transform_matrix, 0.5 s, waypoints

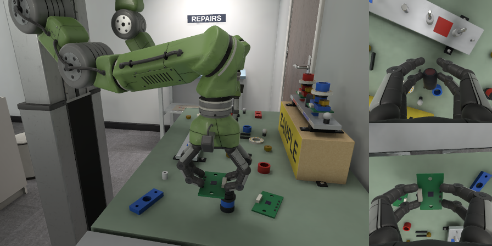R 420 -288 82, 1 0 -100, -100 1 -1, 38, tips 18 -29 132, 18 24 129, -18 29 131, -18 -29 131. L 410 187 68, -12 -4 -99, -36 93 0, 22, tips 18 19 147, 18 -19 146, -18 -23 148, -18 23 148. Base. Camera 463 -732 366, -21 92 -33, 98 22 -2
right matrix: -0.013 -1.000 0.006 0.420 -1.000 0.013 0.003 -0.288 -0.003 -0.006 -1.000 0.082; gripper: 0.038; thumb: 0.018 -0.029 0.132; index: 0.018 0.024 0.129; middle: -0.018 0.029 0.131; ring: -0.018 -0.029 0.131
left matrix: -0.927 -0.357 -0.116 0.410 -0.355 0.934 -0.041 0.187 0.123 0.003 -0.992 0.068; gripper: 0.022; thumb: 0.018 0.019 0.147; index: 0.018 -0.019 0.146; middle: -0.018 -0.023 0.148; ring: -0.018 0.023 0.148
base: 0.000 0.000 0.000

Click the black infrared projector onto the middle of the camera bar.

right matrix: -0.013 -1.000 0.006 0.421 -1.000 0.013 0.002 -0.287 -0.002 -0.006 -1.000 0.082; gripper: 0.037; middle: -0.018 0.024 0.129; ring: -0.018 -0.024 0.130
left matrix: -0.815 0.322 -0.481 0.426 0.274 0.947 0.169 0.240 0.510 0.006 -0.860 0.069; gripper: 0.023; index: 0.018 -0.019 0.147; middle: -0.018 -0.012 0.144; ring: -0.018 0.013 0.145
